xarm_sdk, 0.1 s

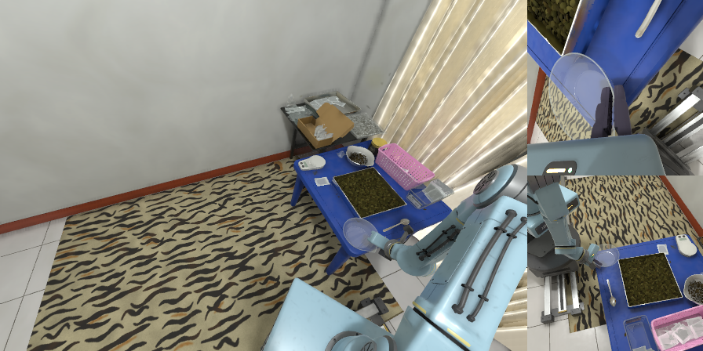R 507 -20 31, 54 36 -76, 11 -93 -36, 4. Base. Camera 7 223 812, 56 32 -77, 50 -87 0
arm.set_servo_cartesian([506.5, -20.1, 31.1, -155.0, -32.7, -7.4])
arm.set_gripper_position(51)
base.move(0.0, 0.0, 0.0)

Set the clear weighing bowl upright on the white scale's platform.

arm.set_servo_cartesian([507.4, -19.6, 51.1, -155.0, -32.8, -7.4])
arm.set_gripper_position(0)
base.move(0.0, 0.2, 0.0)
